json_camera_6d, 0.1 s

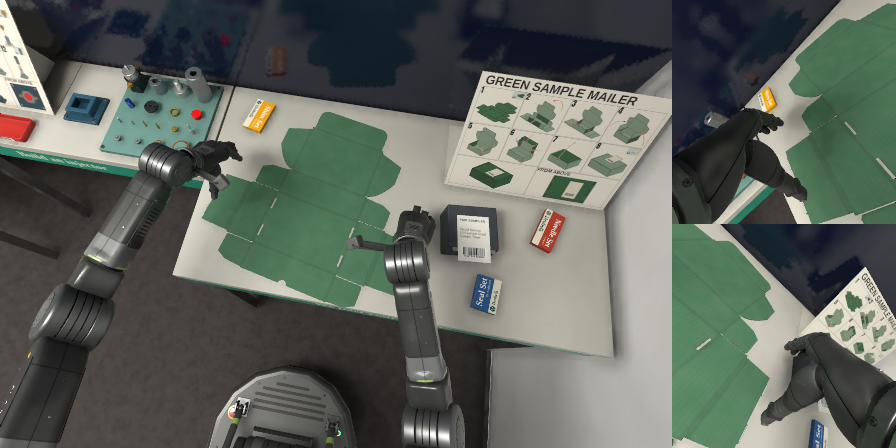R 158 35 850, 11 35 93, 29 -91 31, 96, tips 15 -12 123, 21 106 124, 4 106 125, -13 107 122, -28 104 102. L -271 -119 911, -2 38 92, -38 85 -36, 96, tips 15 12 123, 21 -106 124, 4 -106 125, -13 -107 122, -28 -104 102. Base. Camera 1715, 0 -34 -94
{"right": {"position": [0.158, 0.035, 0.850], "rotation": [-0.952, -0.235, 0.195, 0.287, -0.907, 0.307], "gripper": 0.096, "thumb": [0.015, -0.012, 0.123], "index": [0.021, 0.106, 0.124], "middle": [0.004, 0.106, 0.125], "ring": [-0.013, 0.107, 0.122], "little": [-0.028, 0.104, 0.102]}, "left": {"position": [-0.271, -0.119, 0.911], "rotation": [0.926, 0.357, -0.124, -0.377, 0.852, -0.362], "gripper": 0.096, "thumb": [0.015, 0.012, 0.123], "index": [0.021, -0.106, 0.124], "middle": [0.004, -0.106, 0.125], "ring": [-0.013, -0.107, 0.122], "little": [-0.028, -0.104, 0.102]}, "base": [0.000, 0.000, 0.000]}

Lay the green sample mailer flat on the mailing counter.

{"right": {"position": [0.146, 0.039, 0.855], "rotation": [-0.936, -0.321, 0.146, 0.353, -0.870, 0.344], "gripper": 0.096, "thumb": [0.015, -0.012, 0.123], "index": [0.021, 0.106, 0.124], "middle": [0.004, 0.106, 0.125], "ring": [-0.013, 0.107, 0.122], "little": [-0.028, 0.104, 0.102]}, "left": {"position": [-0.271, -0.119, 0.911], "rotation": [0.926, 0.357, -0.124, -0.378, 0.852, -0.363], "gripper": 0.096, "thumb": [0.015, 0.012, 0.123], "index": [0.021, -0.106, 0.124], "middle": [0.004, -0.106, 0.125], "ring": [-0.013, -0.107, 0.122], "little": [-0.028, -0.104, 0.102]}, "base": [0.000, 0.000, 0.000]}
